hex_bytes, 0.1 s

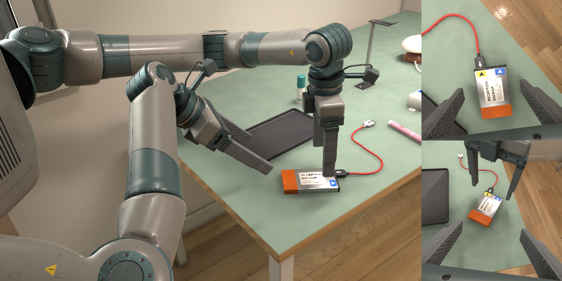R 45 459 638, 67 72 19, 28 0 -96, 106. L 204 527 695, 3 100 0, -5 0 -100, 102. Camera 606, -5 55 83, 100 10 0

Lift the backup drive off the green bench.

8008008008008008002C08098088B68008008003D5
